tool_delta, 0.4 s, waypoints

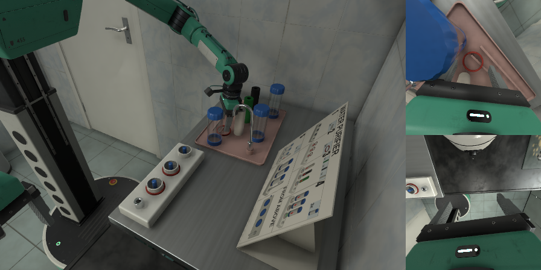R -289 364 172, 0 100 0, -38 0 -93, 110. L 84 575 793, -13 99 -1, -15 -1 99, 76. Base. Camera 1429, 0 63 78, 100 1 0

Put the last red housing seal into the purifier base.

R500500500 L497500531500500500500
